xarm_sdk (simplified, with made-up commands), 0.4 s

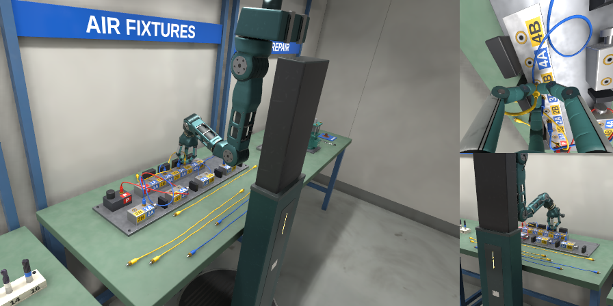R 416 -67 86, 9 4 -100, -69 72 -3, 6, tips 0 -10 150, 9 5 150, -11 6 151. Base. Camera -463 875 730, 50 -76 -41, -80 -59 12
arm.set_servo_cartesian([415.6, -66.8, 86.1, -178.0, 5.3, -135.8])
arm.set_gripper_position(32)
arm.move_thumb(0.0, -10.3, 150.1)
arm.move_index(8.8, 5.1, 149.8)
arm.move_middle(-11.0, 6.4, 150.9)
base.move(0.0, 0.0, 0.0)

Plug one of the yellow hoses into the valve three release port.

arm.set_servo_cartesian([416.8, -65.2, 88.3, -176.9, 5.8, -135.7])
arm.set_gripper_position(176)
arm.move_thumb(0.0, 16.5, 131.3)
arm.move_index(-24.0, -13.8, 119.1)
arm.move_middle(23.7, -13.5, 118.2)
base.move(0.1, 0.0, 0.0)
